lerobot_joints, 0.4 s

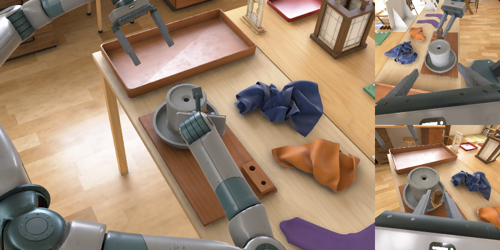R joints 74 42 -75 122 -128 58 40, 644 -39 162, 54 55 -64, 71 -71 0, 42. L joints 69 50 -51 88 -67 82 -50, 662 233 218, 6 -74 -67, -100 -9 0, 128. Torso joints 626. Camera 61 -702 1115, 41 52 -75, 79 -62 0
{"right_j1.pos": 74.1, "right_j2.pos": 41.6, "right_j3.pos": -75.1, "right_j4.pos": 122.2, "right_j5.pos": -127.9, "right_j6.pos": 58.1, "right_j7.pos": 39.8, "right_grip.pos": 33, "left_j1.pos": 69.4, "left_j2.pos": 50.3, "left_j3.pos": -50.8, "left_j4.pos": 87.6, "left_j5.pos": -67.2, "left_j6.pos": 81.9, "left_j7.pos": -50.3, "left_grip.pos": 100, "t1.pos": 625.9}

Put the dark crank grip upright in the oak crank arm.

{"right_j1.pos": 75.4, "right_j2.pos": 42.9, "right_j3.pos": -74.2, "right_j4.pos": 124.1, "right_j5.pos": -126.0, "right_j6.pos": 59.2, "right_j7.pos": 40.1, "right_grip.pos": 33, "left_j1.pos": 69.4, "left_j2.pos": 50.3, "left_j3.pos": -50.8, "left_j4.pos": 87.7, "left_j5.pos": -67.2, "left_j6.pos": 81.9, "left_j7.pos": -50.3, "left_grip.pos": 100, "t1.pos": 626.0}
